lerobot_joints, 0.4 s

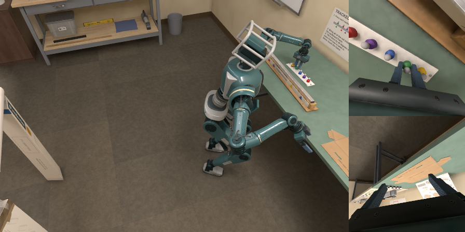R joints 116 97 -99 134 -111 70 -136, 424 -387 959, 71 -5 -70, 8 100 0, 110. L joints 113 67 -121 77 -79 82 -125, 481 486 841, 1 0 -100, -74 67 -1, 22. Torso joints 263. Base. Camera -92 -1332 2086, -17 65 -74, 97 23 -3
{"right_j1.pos": 116.3, "right_j2.pos": 97.0, "right_j3.pos": -99.3, "right_j4.pos": 133.6, "right_j5.pos": -111.3, "right_j6.pos": 70.1, "right_j7.pos": -136.0, "right_grip.pos": 100, "left_j1.pos": 113.1, "left_j2.pos": 66.6, "left_j3.pos": -121.0, "left_j4.pos": 77.3, "left_j5.pos": -78.8, "left_j6.pos": 82.3, "left_j7.pos": -124.7, "left_grip.pos": 20, "t1.pos": 263.2, "forward.pos": 0.0, "left.pos": 0.0, "turn_left.pos": 0.0}

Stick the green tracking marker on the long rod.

{"right_j1.pos": 116.3, "right_j2.pos": 97.0, "right_j3.pos": -99.2, "right_j4.pos": 133.6, "right_j5.pos": -111.3, "right_j6.pos": 70.2, "right_j7.pos": -135.9, "right_grip.pos": 100, "left_j1.pos": 120.5, "left_j2.pos": 69.5, "left_j3.pos": -117.7, "left_j4.pos": 78.1, "left_j5.pos": -80.0, "left_j6.pos": 92.8, "left_j7.pos": -125.9, "left_grip.pos": 0, "t1.pos": 263.1, "forward.pos": -0.1, "left.pos": 0.1, "turn_left.pos": 0.0}
